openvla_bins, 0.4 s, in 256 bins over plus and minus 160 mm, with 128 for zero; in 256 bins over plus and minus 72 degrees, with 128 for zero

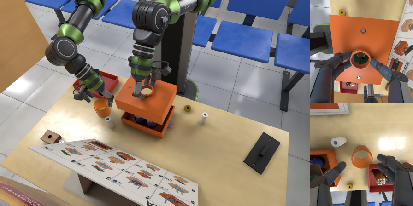R -217 -9 745, 0 56 83, -94 -29 19, 72, tips 0 -45 146, 12 45 147, -12 44 147. L -32 -45 643, 3 55 83, -41 77 -49, 40, tips 0 28 144, 12 -30 146, -12 -29 146. Base. Camera 693, -2 -57 -82

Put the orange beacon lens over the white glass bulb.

129 147 154 127 128 128 147 128 128 128 128 128 128 128 128 128 129 146 154 128 128 128 51 128 128 128 128 128 128 128 128 128 128 128 128
